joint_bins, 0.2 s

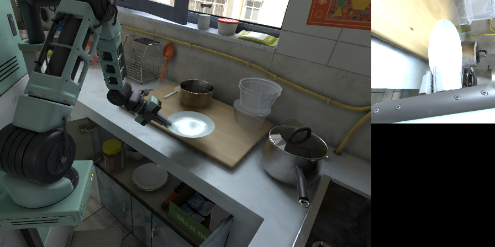R joints -66 36 3 128 -97 52 -108, 541 235 520, 81 -3 -59, 59 -8 80, 4. Torso joints 643. Camera 458 -554 1030, 16 83 -53, 99 -14 9

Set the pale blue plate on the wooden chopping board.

132 137 126 114 103 118 123 0 128
